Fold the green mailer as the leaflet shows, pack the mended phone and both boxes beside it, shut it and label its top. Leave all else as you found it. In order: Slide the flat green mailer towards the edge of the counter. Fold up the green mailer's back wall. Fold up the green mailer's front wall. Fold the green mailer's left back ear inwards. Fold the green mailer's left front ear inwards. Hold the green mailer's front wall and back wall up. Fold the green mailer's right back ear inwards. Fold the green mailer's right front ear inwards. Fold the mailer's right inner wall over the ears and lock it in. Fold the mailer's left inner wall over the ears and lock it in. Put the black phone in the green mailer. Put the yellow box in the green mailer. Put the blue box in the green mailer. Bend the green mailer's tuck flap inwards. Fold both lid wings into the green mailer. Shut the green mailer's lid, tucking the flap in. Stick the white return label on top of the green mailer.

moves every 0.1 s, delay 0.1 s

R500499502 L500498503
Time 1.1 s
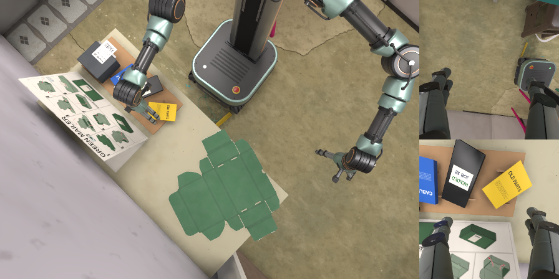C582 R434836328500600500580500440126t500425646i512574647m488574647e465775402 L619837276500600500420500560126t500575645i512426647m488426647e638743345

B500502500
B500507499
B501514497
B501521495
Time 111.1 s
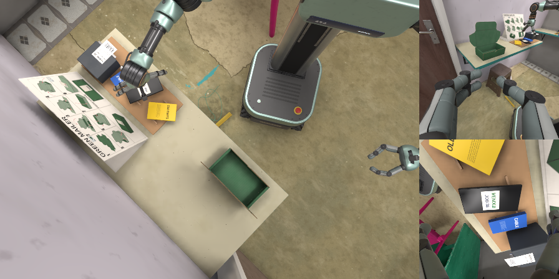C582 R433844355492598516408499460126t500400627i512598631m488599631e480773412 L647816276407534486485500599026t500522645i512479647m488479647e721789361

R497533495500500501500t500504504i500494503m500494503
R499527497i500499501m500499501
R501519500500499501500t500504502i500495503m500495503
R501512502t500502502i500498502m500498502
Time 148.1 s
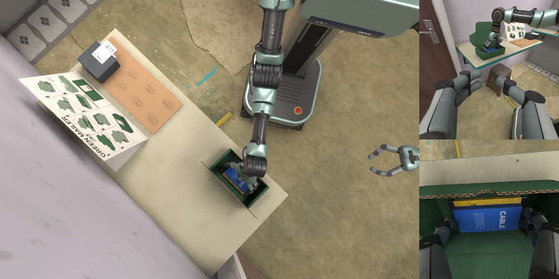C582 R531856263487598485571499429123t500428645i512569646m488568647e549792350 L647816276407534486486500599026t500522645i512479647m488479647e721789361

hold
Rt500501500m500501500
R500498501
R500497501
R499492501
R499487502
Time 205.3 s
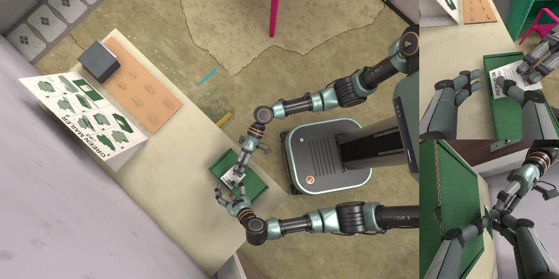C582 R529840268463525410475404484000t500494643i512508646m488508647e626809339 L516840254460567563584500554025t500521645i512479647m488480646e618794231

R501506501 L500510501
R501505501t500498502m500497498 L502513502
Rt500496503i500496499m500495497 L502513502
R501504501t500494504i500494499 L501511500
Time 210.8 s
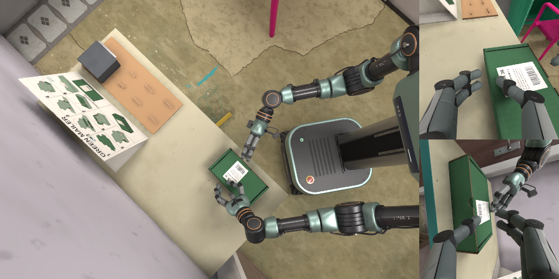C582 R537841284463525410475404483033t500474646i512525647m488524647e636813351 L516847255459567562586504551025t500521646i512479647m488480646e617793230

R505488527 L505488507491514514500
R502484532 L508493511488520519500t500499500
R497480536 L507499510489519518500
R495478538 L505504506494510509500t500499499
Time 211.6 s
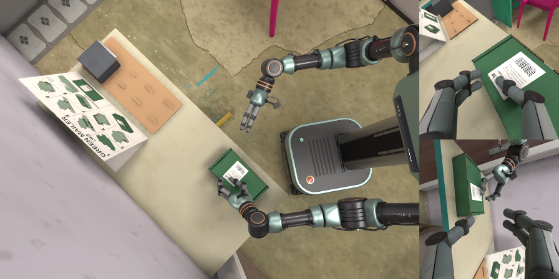C582 R535828311463525410476404483050t500466646i512533647m488532647e636810374 L518845259459567562591535522023t500519644i512479647m488480646e620796233

L501504499t500503502
L501500499t500504502
L502497500t500505502
L503494501t500505502
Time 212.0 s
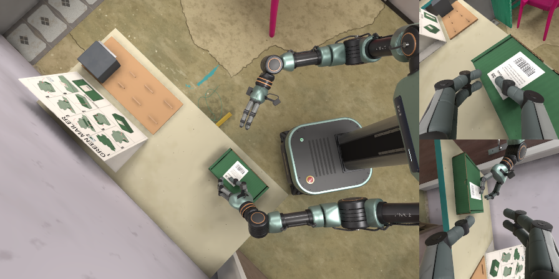C582 R535827312464525410475405483050t500466646i512533647m488532647e635809377 L518845259459567562591535522023t500519645i512479647m488480646e620796234

L508493506
L515494512t500501500
L515499513t500499499
L509504507t500498499
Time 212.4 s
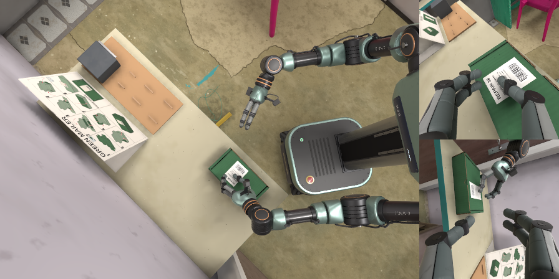C582 R535827312463525410475405483050t500466646i512533647m488532647e635809377 L522844262459567562591535522027t500523646i512479647m488480646e624799236

L503507502
L501508500
L501507499
hold
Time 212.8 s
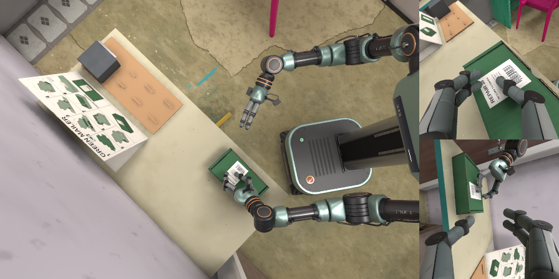C582 R535827312463525410475405483050t500466646i512533647m488532647e635809377 L523846264459566563591535523024t500520645i512479647m488480646e626800237

L501503499t500502501
L501499499
L502495500t500503502
L503492501t500504502
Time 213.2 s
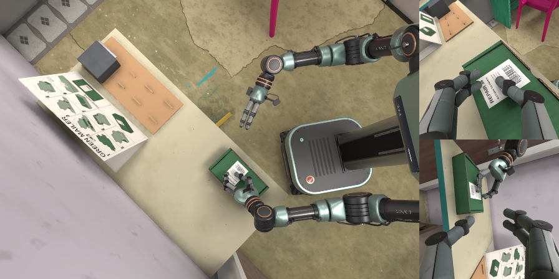C582 R535827312463525410475405483050t500466646i512533647m488532647e635809377 L523846264459567562591535522024t500520645i512479647m488480646e626800237

L506492505t500502501
L512495510t500500499
L513500510t500499499
L508504507
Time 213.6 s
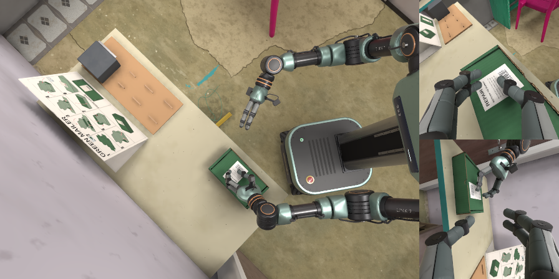C582 R535827312463525410475405483050t500466646i512533647m488532647e635809377 L526844267459567562591535522026t500522646i512479647m488480646e629802240

L503507502
L501509500
L501507499
L502505499
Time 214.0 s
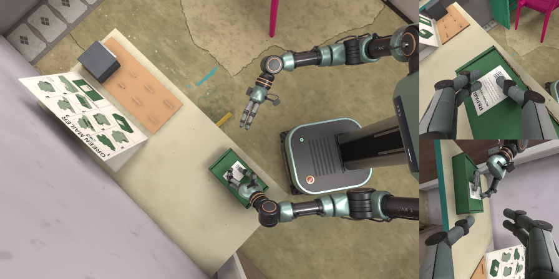C582 R535827312463525410475405483050t500466646i512533647m488532647e635809377 L527846268459566562591535523025t500521645i512479647m488480646e630803241

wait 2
Lt500503502
hold
Lt500504502
hold
Lt500505502
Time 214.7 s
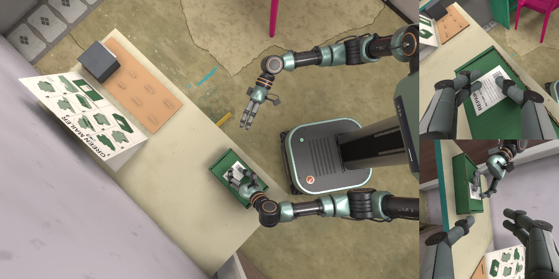C582 R535827312463525410475404483050t500466646i512533647m488532647e635809377 L527846268459566563591535523024t500520645i512479647m488480646e630803241

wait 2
L501501499t500514501i500492500m500492500
L501497499t500521500i500488500m500487500
R501499499 L502492500t500523500
L505487499t500519499
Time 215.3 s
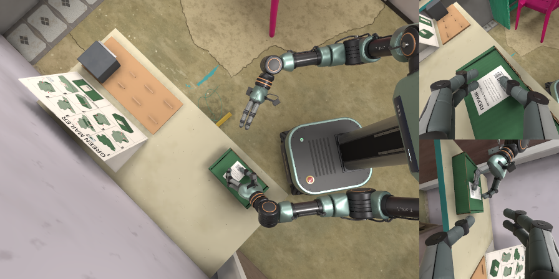C582 R535827312463525410475405483050t500466646i512533647m488532647e635809377 L527845268459567562591535523043t500531645i512471647m488471646e630803241

L515481492t500510499
L528477484t500496500
L537475479t500491501
L541476477t500491501
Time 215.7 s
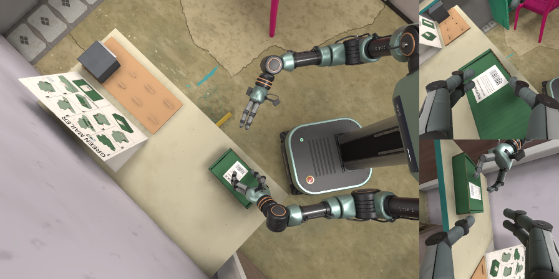C582 R535827312463525410475405483050t500466646i512533647m488532647e635810377 L535837264459567562591535523058t500542645i512467647m488467646e636806240

L540479478
L539483480
L537485482t500499500
L536486482
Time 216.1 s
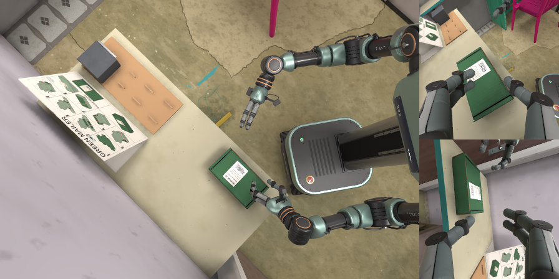C582 R535827312463525410475405483050t500466646i512533647m488532647e635809377 L553828254459567562591535523051t500535646i512467647m488467646e653812231

L535486483
L533488485
L529490487
L522492490
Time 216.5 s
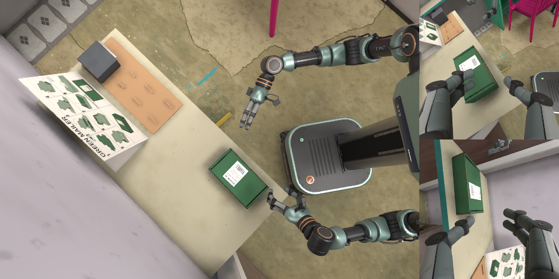C582 R535827312464525410475405483050t500466646i512533647m488532647e635809377 L565824248459567562591535523051t500535646i512467647m488467646e662812222

L512495494
L505498498
hold
hold
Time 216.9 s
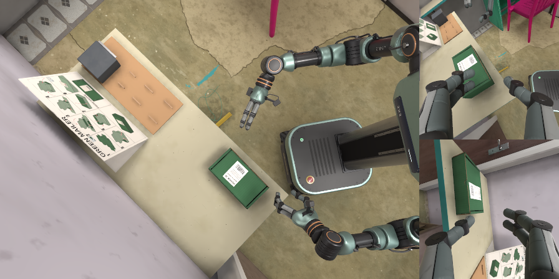C582 R535827311463525410475405483050t500466646i512533647m488532647e635809377 L570822246459567562591535523051t500535646i512467647m488467646e668811215

hold
hold
L501500499
L500500499
hold
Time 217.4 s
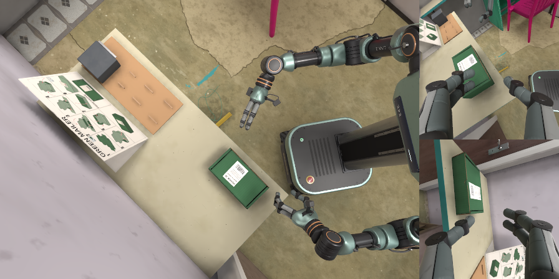C582 R535827311463525410475405483050t500466646i512533647m488532647e635809377 L570823246459567562591535522051t500535646i512467647m488467646e668811215

hold
hold
hold
hold
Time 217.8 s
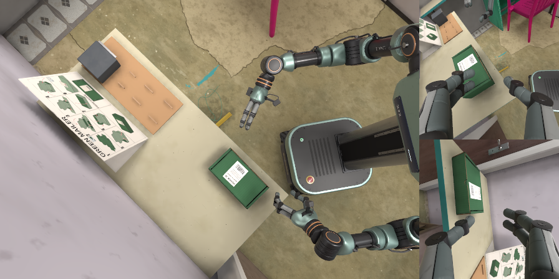C582 R535827312463525410475405483050t500466646i512533647m488532647e635809377 L569823246459567562591535522051t500535646i512467647m488467646e668811215

hold
hold
hold
hold
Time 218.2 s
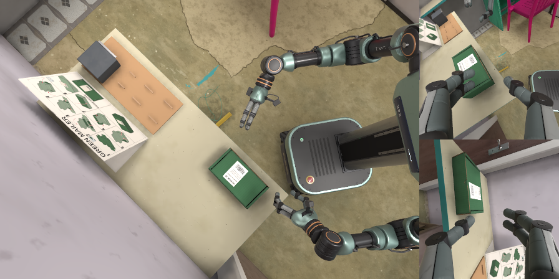C582 R535827312463525410475405483050t500466646i512533647m488532647e635809377 L569823246459567562591535522051t500535646i512467647m488467646e668811215

done
